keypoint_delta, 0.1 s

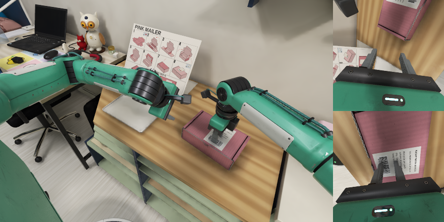R 193 498 380, 0 100 -1, 67 1 75, 28. L 37 423 446, 42 79 45, -40 60 -69, 60. Base. Camera 575, 1 70 72, 100 -1 0

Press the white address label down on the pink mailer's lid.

R508464489475500469526502526 L500500500 B500500500
